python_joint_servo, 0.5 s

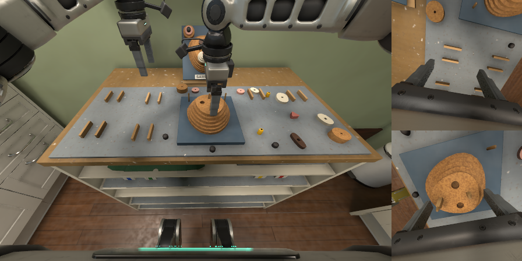R joints 109 20 -102 88 107 -86 -25, 457 -49 100, 0 -1 -100, 100 3 0, 107. L joints 99 22 -79 58 90 -107 -52, 560 161 160, 0 0 -100, -100 0 0, 90. Torso joints 343. Base. Head 0 50. Camera 117 0 351, 64 0 -77, 0 -100 0
right.servo_j([1.897, 0.341, -1.772, 1.541, 1.875, -1.504, -0.440])
right.gripper.move(0.107)
left.servo_j([1.731, 0.376, -1.374, 1.018, 1.568, -1.866, -0.914])
left.gripper.move(0.090)
torso.move(0.343)
base.move(0.000, 0.000, 0.000)
head.move(0.001, 0.872)

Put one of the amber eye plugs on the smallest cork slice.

right.servo_j([1.866, 0.523, -1.798, 1.417, 1.831, -1.536, -0.737])
right.gripper.move(0.062)
